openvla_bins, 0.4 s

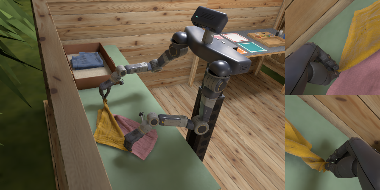R -284 15 1818, -16 83 54, -91 9 -41, 0, tips 20 42 125, 22 55 127, 5 40 122, -13 47 122, -27 49 109. L -83 313 1494, -17 83 54, 91 -9 41, 1, tips 15 -37 125, 21 -52 126, 5 -52 126, -13 -50 122, -28 -51 109. Base. Camera 1165, 9 -81 -58

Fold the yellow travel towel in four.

128 128 128 128 128 128 0 128 128 128 128 128 128 128 128 128 128 128 128 128 128 128 128 128 128 128 128 128 105 125 163 138 129 101 132 128 109 130 128 115 127 129 116 128 128 128 128
